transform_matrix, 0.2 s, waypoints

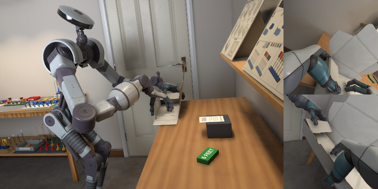R 614 -38 21, -1 4 -100, 85 53 1, 100, tips 22 -1 153, 30 116 155, 5 122 152. L 685 171 70, 15 -93 -33, -95 -23 22, 118, tips 24 8 153, 30 -130 153, 5 -131 154. Base. Camera 872 -1488 495, -24 94 -23, 97 22 -13
right matrix: -0.527 0.850 -0.014 0.614 0.849 0.527 0.042 -0.038 0.043 0.010 -0.999 0.021; gripper: 0.100; thumb: 0.022 -0.001 0.153; index: 0.030 0.116 0.155; middle: 0.005 0.122 0.152
left matrix: 0.277 -0.949 0.149 0.685 -0.284 -0.229 -0.931 0.171 0.918 0.215 -0.333 0.070; gripper: 0.118; thumb: 0.024 0.008 0.153; index: 0.030 -0.130 0.153; middle: 0.005 -0.131 0.154
base: 0.000 0.000 0.000

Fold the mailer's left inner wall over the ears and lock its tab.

right matrix: -0.522 0.848 -0.087 0.612 0.851 0.526 0.019 -0.039 0.062 -0.064 -0.996 0.003; gripper: 0.096; thumb: 0.022 0.000 0.153; middle: 0.006 0.115 0.155
left matrix: 0.257 -0.964 0.072 0.687 -0.278 -0.145 -0.950 0.167 0.926 0.224 -0.305 0.067; gripper: 0.115; thumb: 0.019 0.005 0.153; index: 0.030 -0.129 0.153; middle: 0.005 -0.130 0.155
